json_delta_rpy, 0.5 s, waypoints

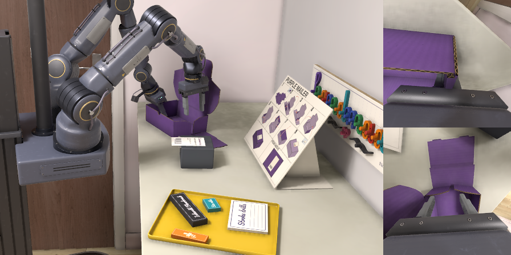R 535 24 958, 8 2 -100, -98 -20 -9, 62. L 486 252 870, 44 9 -89, -19 98 0, 12. Base. Camera -141 -1544 1518, 37 86 -35, 93 -38 4

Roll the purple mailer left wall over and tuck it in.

{"right": {"position": {"x": -15.6, "y": -37.1, "z": 6.2}, "rotation": {"roll": 0.0, "pitch": 0.9, "yaw": -13.4}, "grip": 0.20}, "left": {"position": {"x": 2.3, "y": -1.1, "z": -7.9}, "rotation": {"roll": 0.2, "pitch": -1.5, "yaw": 0.4}, "grip": 0.06}, "base": {"forward": 0.1, "left": 0.0, "turn_left": 0.0}}
